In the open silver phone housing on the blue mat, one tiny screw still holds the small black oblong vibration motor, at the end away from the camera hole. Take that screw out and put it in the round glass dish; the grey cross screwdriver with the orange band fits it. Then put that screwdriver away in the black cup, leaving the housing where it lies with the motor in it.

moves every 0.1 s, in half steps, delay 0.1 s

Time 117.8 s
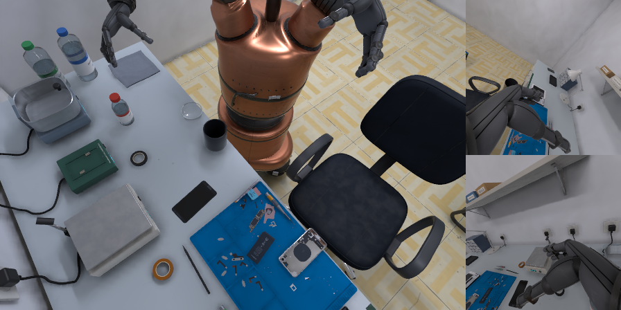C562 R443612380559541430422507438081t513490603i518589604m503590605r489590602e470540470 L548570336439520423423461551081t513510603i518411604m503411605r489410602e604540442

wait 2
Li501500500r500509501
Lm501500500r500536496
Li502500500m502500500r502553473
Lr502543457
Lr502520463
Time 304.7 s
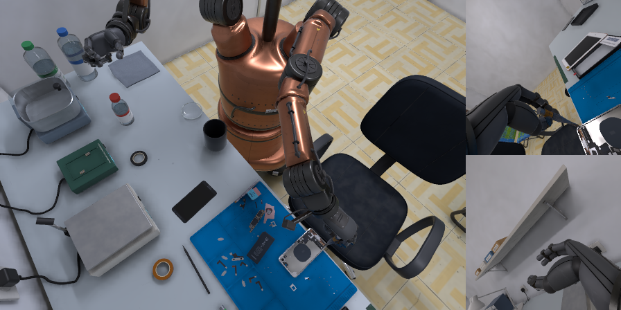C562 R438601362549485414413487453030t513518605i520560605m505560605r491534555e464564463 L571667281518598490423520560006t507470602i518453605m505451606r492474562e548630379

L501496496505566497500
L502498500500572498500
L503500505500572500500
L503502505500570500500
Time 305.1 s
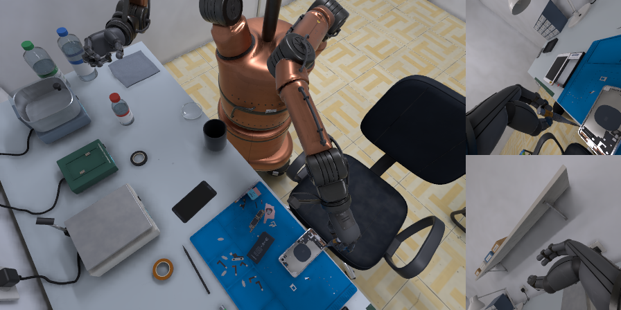C562 R438601362549484414413487453030t513518605i520560605m505560605r491534555e464564463 L571667280513598486461518590006t507470602i518453605m505451606r492474562e542617385

L503502503500570498500e617410491
L502498502500574498500
L502494500500578500500
L504494499500582502500e626508479
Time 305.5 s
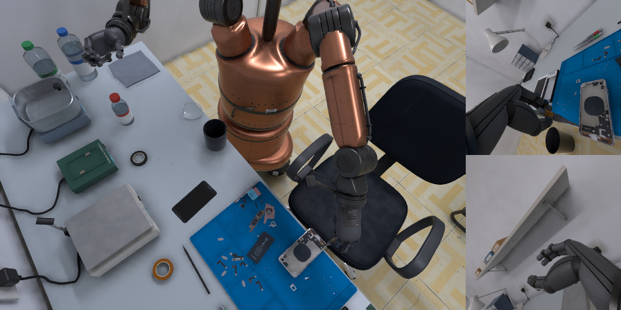C562 R438601362549484414413487453030t513518605i520560605m505560605r491534555e464563463 L570668281505598482511517598006t507470602i518453605m505451606r492474562e564598384

L507494497498588502500
L506498501496588501500
L508500508494580499500
L510502512492570498500
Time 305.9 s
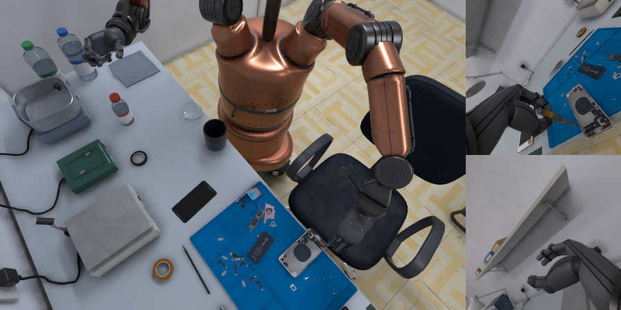C562 R438601362549485414413487453030t513518605i520560605m505560605r491534555e463563462 L570667280493598481566519572006t507470602i518453605m505451606r492474562e586605378

L506506510494544501500
L503508505
L502504502
hold
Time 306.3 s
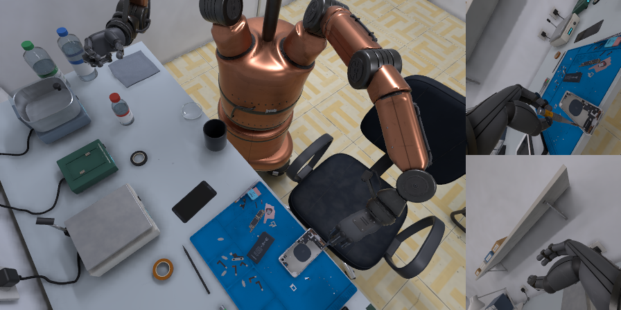C562 R438601362549485414413487453030t513518605i520560605m505560605r491534555e464563462 L571668282487597480587521545006t507470602i518453605m505451606r492474562e592618374

L502504500
L500506500
hold
hold
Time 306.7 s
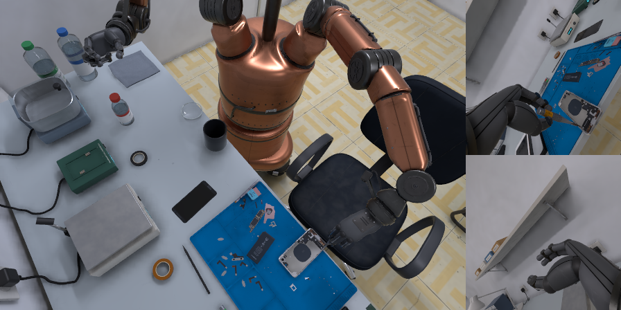C562 R438601362549484414413487453030t513518605i520560605m505560605r491534555e464563462 L571668282486597480586521545005t507470602i518453605m505451606r492474562e592618374

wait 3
L502498500
L502494500
L500496500
hold
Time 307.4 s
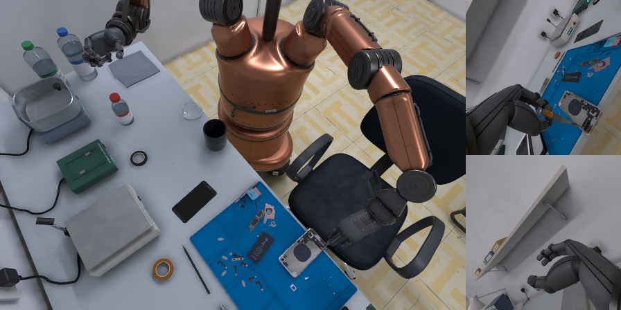C562 R438601362549485414413487453030t513518605i520560605m505560605r491534555e464563462 L571668282487597480586521545006t507470602i518453605m505451606r492474562e592618374

L500500500
hold
L500502500
L500504500
hold
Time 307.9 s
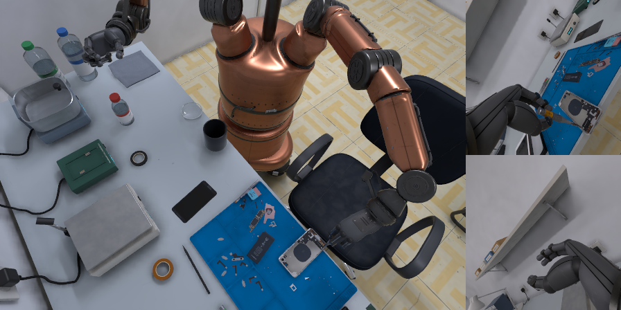C562 R438601362549484414413487453030t513518605i520560605m505560605r491534555e464563462 L571668282487597480586521545006t507470602i518453605m505451606r492474562e592618374

hold
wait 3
L499502496506482499500
L498502489510462500500
L498502491508456500500
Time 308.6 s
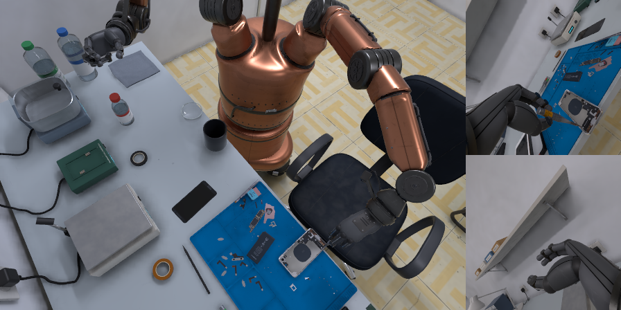C562 R438601362549484414413487453030t513518605i520560605m505560605r491534555e464563462 L571668281487597481584521550005t507470602i518453605m505451606r492474562e591617375

L498502498504456499500
L500502500502458500500e471446520
L498502500500460500500
L498502500500462500500
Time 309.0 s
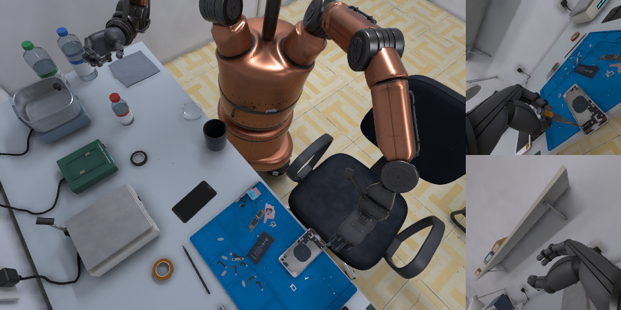C562 R438601362549484414413487453030t513518605i520560605m505560605r491534555e464563462 L571668280493598482564518575005t507470602i518453605m505451606r492474562e586605378

L498502500500464500500
L500500500500466500500
L498502500500468498500
L498502500500470498500
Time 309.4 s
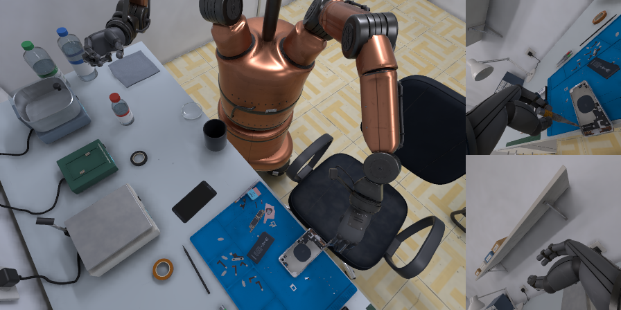C562 R438601362549484414413487453030t513518605i520560605m505560605r491534555e464563462 L571668280498598481541518589005t507470602i518454605m505451606r492474562e580599381

L498502500500472500500
L498502500500472500500
L498502500500472500500
L496502499500474500500
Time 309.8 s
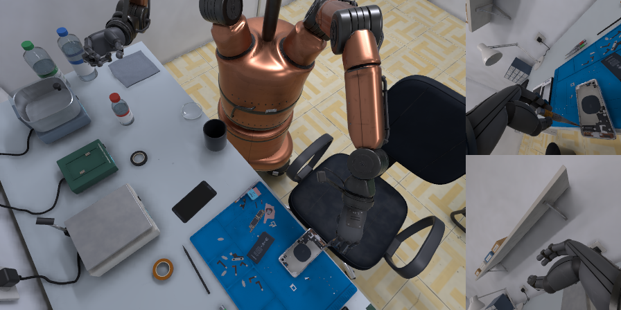C562 R438601362549484414413487453030t513518605i520560605m505560605r491534555e464563462 L571668280503598481521518596005t507470602i518454605m505451606r492474562e571598383

L498502500500474500500
L498502500500474500500
L498502500500474498500
L496502499500474498500
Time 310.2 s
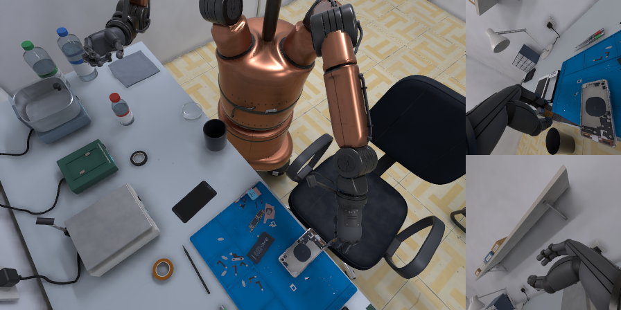C562 R438601362549484414413487453030t513518605i520560605m505560605r491534555e464563462 L571668280506598481501519598005t507470602i518454605m505451606r492474562e560600384

L496502499500472500500
L498502500500472500500
L498502500502472500500
L496502499502472500500
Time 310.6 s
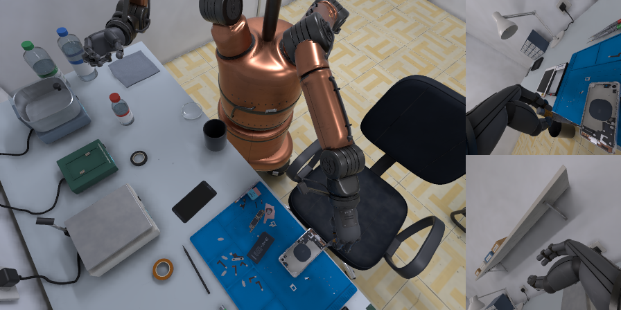C562 R438601362549484414413487453030t513518605i520560605m505560605r491534555e464563462 L571668280510598483481519596005t507470602i518454605m505451606r492474562e548608385

L496502499500470500500
L498502500500468500500
L498502500500466500500
L500502498500464500500
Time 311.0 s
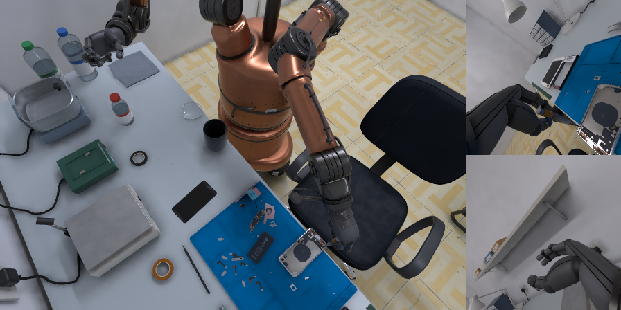C562 R438601362549484414413487453030t513518605i520560605m505560605r491534555e464563462 L571668280513598486460518590005t507470602i518453605m505451606r492474562e541618385

L500502498500464500500
L500502498500462500500
L500502500498458500500
L503502507494456501500
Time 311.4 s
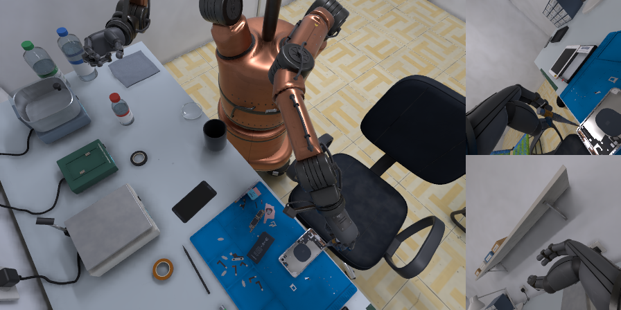C562 R438601362549484414413487453030t513518605i520560605m505560605r491534555e464563462 L571668280517598490437518576005t507470602i518453605m505451606r492474562e544627381

L504502511489458502500
L502502509491474502500
hold
hold
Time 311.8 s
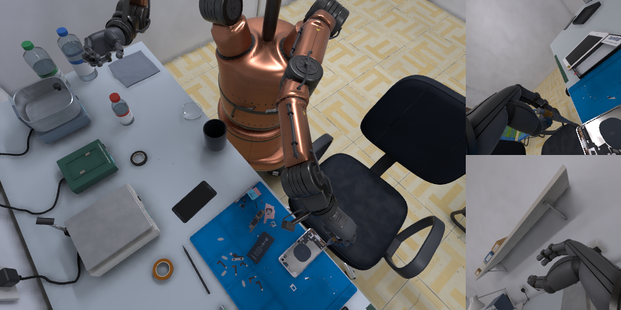C562 R438601362549484414413487453030t513518605i520560605m505560605r491534555e464563462 L571668281519598489419522554005t507470602i518454605m505451606r492474562e550632378

hold
L500496500
L500492498502504500500
L499492494506524501500
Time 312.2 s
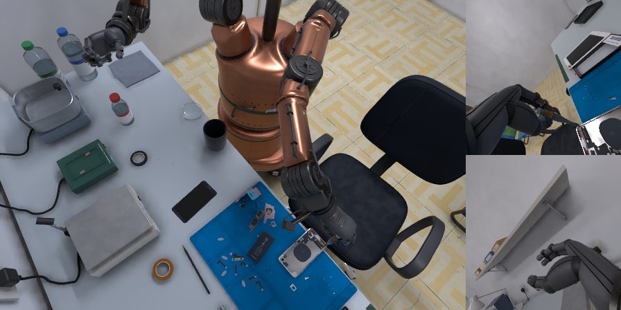C562 R438601362549484414413487453030t513518605i520560605m505560605r491534555e464563462 L571668281519598489419522554005t507470602i518453605m505451606r492474562e550632378

L499496494508546500500e449478527
L497496493509558498500
L501496496505566497500e473434527
L502498500502572498500
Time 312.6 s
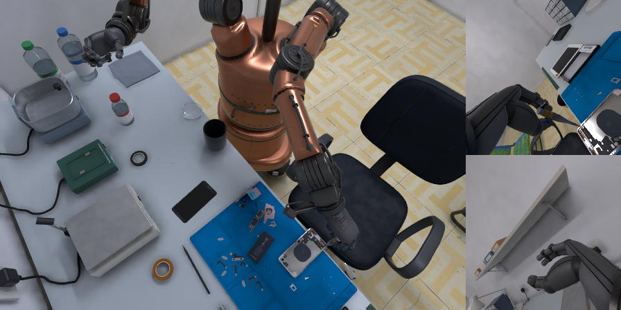C562 R437601362549484414413487453030t513518605i520560605m505560605r491534555e464564463 L571667280516598489442518580006t507470602i518453605m505451606r492474562e543627382

L501500506500574500500
L501502504500572500500
L503502503500568500500
L504498501500568500500
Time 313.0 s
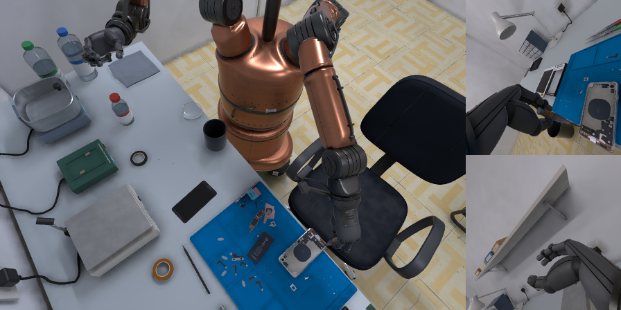C562 R438601362549484414413487453030t513518605i520560605m505560605r491534555e464564463 L571668280508598484491517598006t507470602i518453605m505451606r492474562e551605385

L502494500498572500500
L502494498498574500500
L506494499500582500500
L508498502498588500500
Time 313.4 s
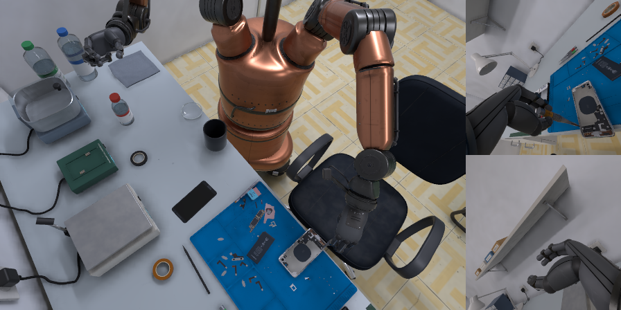C562 R438601362549484414413487453030t513518605i520560605m505560605r491534555e464564463 L570668280499598481542518589006t507470602i518453605m505451606r492474562e579598382

L511500507494584501500
L510502510492576500500
L508504510494552501500
L505508505498524500500
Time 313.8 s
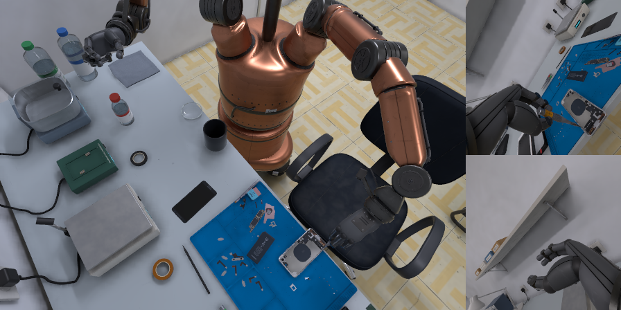C562 R438601362549485414413487453030t513518605i520560605m505560605r491534555e464564463 L571667282488597480584521550006t507470602i518453605m505451606r492474562e593613376

L502506502
L502504502500500500500
hold
L500504500
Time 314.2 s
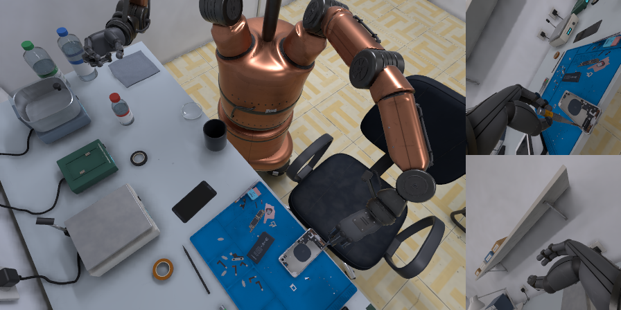C562 R438601362549484414413487453030t513518605i520560605m505560605r491534555e464564463 L571668282487597480587521545006t507470602i518453605m505451606r492474562e594619374

hold
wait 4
L500498500
L500494500
L500496500
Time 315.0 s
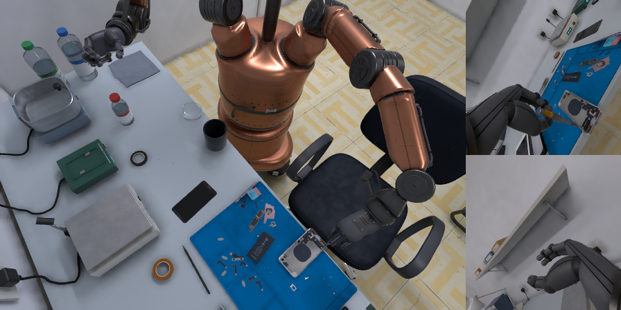C562 R438601362549484414413487453030t513518605i520560605m505560605r491534555e464564463 L571668282487597480587521545005t507470602i518453605m505451606r492474562e594619374

L500498500
hold
L500500500
L500502500
L500504500
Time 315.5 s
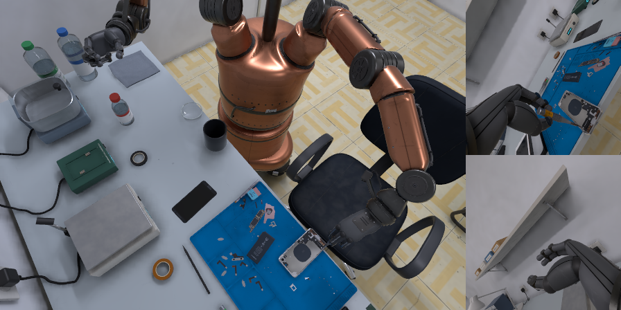C562 R438601362549484414413487453030t513518605i520560605m505560605r491534555e464564463 L571668282487597480587521545006t507470602i518453605m505451606r492474562e594619374

hold
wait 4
L502498500
L502494500
L500496500
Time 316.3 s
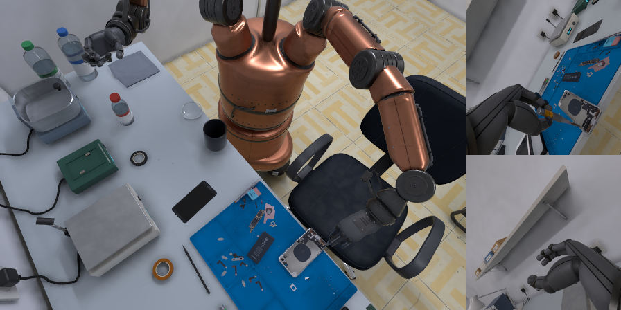C562 R438601362549484414413487453030t513518605i520560605m505560605r491534555e464564463 L571668282487597480587521545006t507470602i518453605m505451606r492474562e594619374

hold
hold
L500500500
L500502500
L500504500
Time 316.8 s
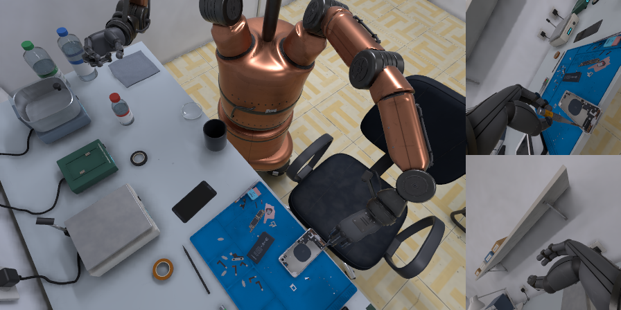C562 R438601362549484414413487453030t513518605i520560605m505560605r491534555e464564463 L571668282487597480587521545006t507470602i518453605m505451606r492474562e594619374

hold
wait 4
L500498502
L500494502
L500496500
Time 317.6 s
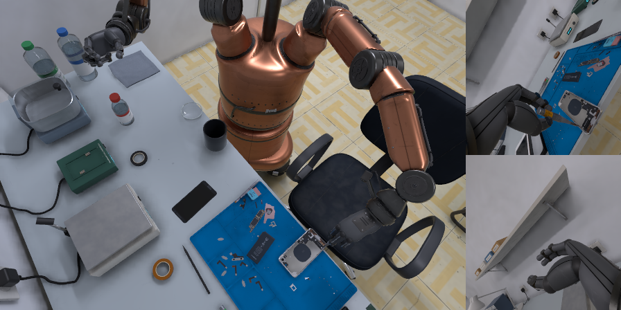C562 R438601362549484414413487453030t513518605i520560605m505560605r491534555e464564463 L571668282487597480587521545006t507470602i518453605m505451606r492474562e594619374

hold
hold
hold
L500502500
L500504500
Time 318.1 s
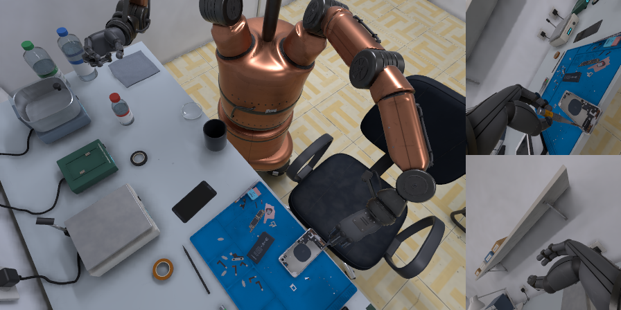C562 R438601362549484414413487453030t513518605i520560605m505560605r491534555e464564463 L571668282487597480587521545006t507470602i518453605m505451606r492474562e594619374

hold
hold
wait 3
L499502496506480501500
L498502489510462500500e479456512
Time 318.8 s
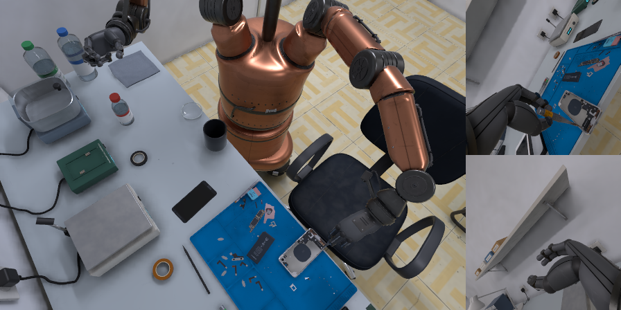C562 R438601362549484414413487453030t513518605i520560605m505560605r491534555e464564463 L571669282487597480586521547005t507470602i518453605m505451606r492474562e594619374

L498502491508456500500
L499500496504456501500
L500502500502458500500
L500502502500460500500
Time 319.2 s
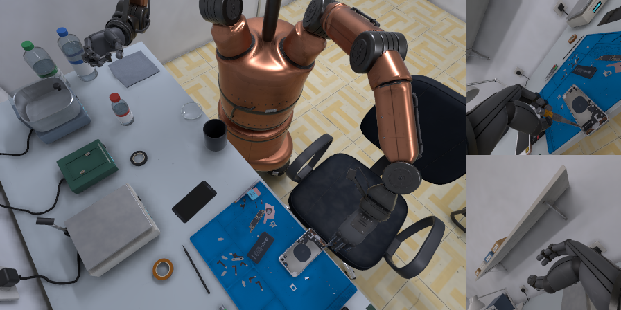C562 R438601362549484414413487453030t513518605i520560605m505560605r491534555e464563462 L571668280492598482566519572005t507470602i518453605m505451606r492474562e590608377

L496500499500462500500
L496502499500464500500
L498502500500468500500
L500502500500468498500
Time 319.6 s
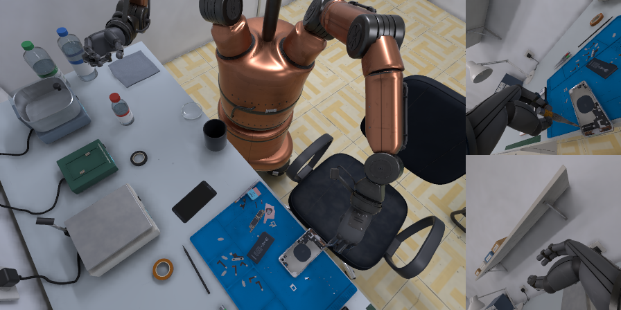C562 R438601362549484414413487453030t513518605i520560605m505560605r491534555e464563462 L571668280498598480544519588005t507470602i518453605m505451606r492474562e585600381

L498502500500470498500
L496502499500472500500
L498502500500472500500
L498502500500472500500
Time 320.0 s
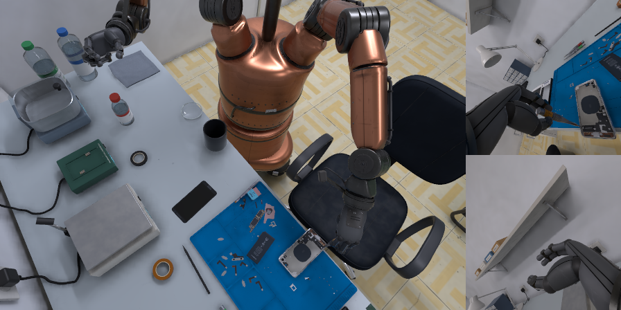C562 R438601362549484414413487453030t513518605i520560605m505560605r491534555e464563463 L571668280502598480523519596005t507470602i518453605m505451606r492474562e576597382

L496502499500474500500
L496502499500474500500
L498502500502474500500
L498502500502474500500
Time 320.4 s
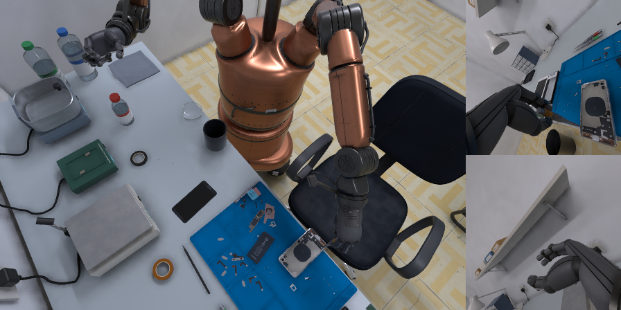C562 R438601362549484414413487453030t513518605i520560605m505560605r491534555e464563463 L571668280506598481503519598005t507470602i518453605m505451606r492474562e564598384

L496502499500474498500
L496502499500474498500
L496502501500472500500
L498502500500472500500
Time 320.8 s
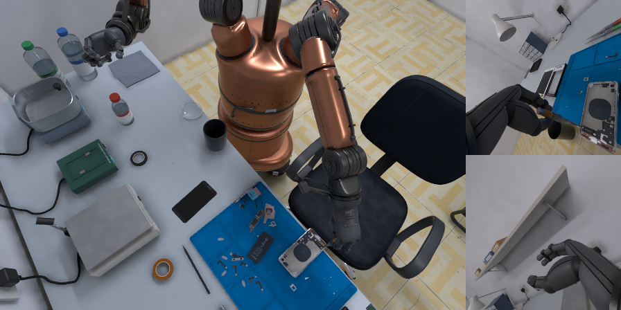C562 R438601362549484414413487453030t513518605i520560605m505560605r491534555e464563463 L571668280510598483484518597005t507470602i518453605m505451606r492474562e552605385

L496502499500472500500
L498502500500470500500
L498502500500468500500
L498502500502466500500
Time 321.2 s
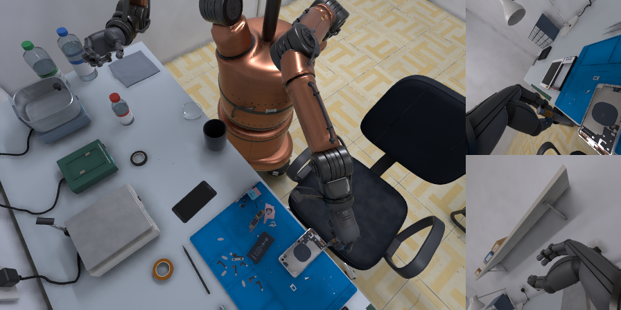C562 R438601362549484414413487453030t513518605i520560605m505560605r491534555e464563463 L571668280513598485463519591005t507470602i518453605m505451606r492474562e543614385

L498502498502464500500
L500502498500464500500
L500502498500462500500
L500502500498458500500
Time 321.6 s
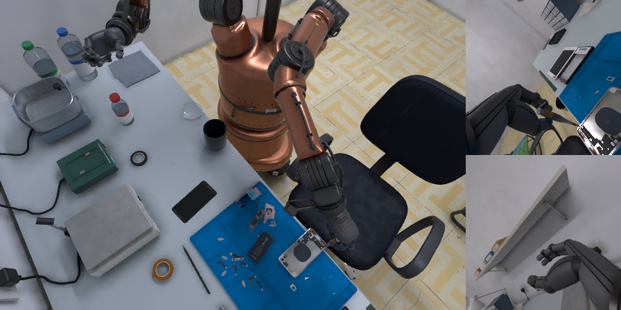C562 R438601362549484414413487453030t513518605i520560605m505560605r491534555e464563463 L571668280516598490440518578005t507470602i518453605m505451606r492474562e542624383

L503502507494456501500
L504502511489458502500
L502502509491474502500
hold
